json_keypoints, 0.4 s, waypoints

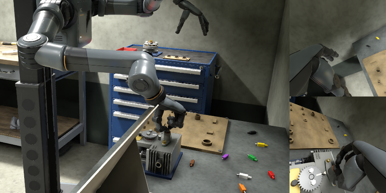R 533 -508 108, 2 4 -100, 85 53 4, 1, tips 16 34 106, 25 58 108, 6 44 69, -13 40 61. L 606 -12 362, 0 0 -100, -100 0 0, 96, tips 17 13 122, 29 -106 123, 6 -107 125, -18 -107 121. Base. Camera 523 -1417 522, -7 95 -32, 99 9 4
{"right": {"points": [530.1, -512.8, 227.7, 523.8, -513.9, 107.4, 541.4, -502.9, 108.2], "thumb": [16.4, 33.8, 106.5], "index": [25.0, 58.3, 108.5], "middle": [5.6, 43.7, 69.1], "ring": [-13.2, 40.2, 60.6]}, "left": {"points": [606.1, -11.7, 482.5, 547.9, -11.7, 362.6, 663.9, -11.7, 362.4], "thumb": [16.9, 12.6, 122.0], "index": [29.1, -106.0, 123.5], "middle": [5.6, -106.9, 124.6], "ring": [-18.0, -107.0, 121.0]}, "base": [0.0, 0.0, 0.000]}

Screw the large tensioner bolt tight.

{"right": {"points": [527.0, -510.5, 226.2, 522.4, -507.4, 105.9, 542.1, -510.3, 106.7], "thumb": [18.2, 39.3, 104.0], "index": [24.6, 53.0, 105.4], "middle": [5.6, 43.7, 65.6], "ring": [-13.2, 41.2, 57.1]}, "left": {"points": [606.1, -12.0, 483.0, 548.1, -12.0, 363.0, 664.1, -12.0, 362.9]}, "base": [0.0, 0.0, -0.001]}
